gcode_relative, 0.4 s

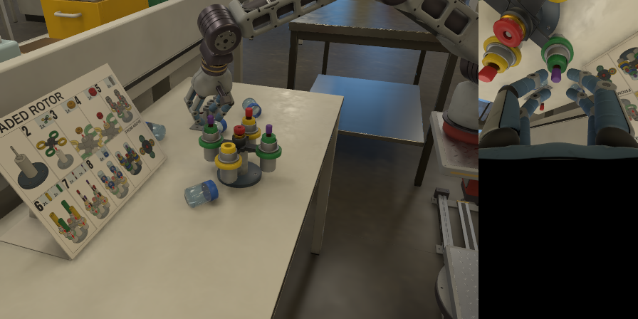R 978 311 164, 26 -29 -92, 71 71 -2, 28, tips 19 -23 146, 18 21 146, -18 21 147, -18 -21 147. Base. Camera 615 1180 601, 26 -81 -52, -95 -30 0

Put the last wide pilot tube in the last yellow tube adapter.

G91 G1 X5.7 Y-10.7 Z22.9 A0.0 B0.0 C0.0 S30.3
M100 (thumb) 0.0 -1.2 0.0
M100 (index) 0.0 1.6 0.0
M100 (middle) 0.0 2.2 0.0
M100 (ring) 0.0 -1.8 0.1
